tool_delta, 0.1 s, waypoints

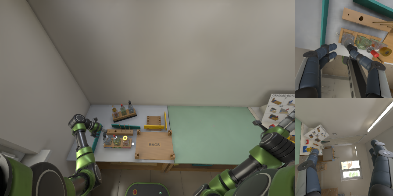R 630 463 267, 81 -4 59, -3 -100 -3, 126, tips 0 -75 146, 12 74 147, -12 74 147. L -370 851 377, 3 100 2, 99 -4 13, 32, tips 0 24 142, 12 -25 147, -12 -25 147. Base. Camera 1052, 0 75 67, 100 0 0

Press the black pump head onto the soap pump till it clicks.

R504501500501500499500i500500500m500500500 L498497522505499499505t500504505i500500500m500500500 B499500500
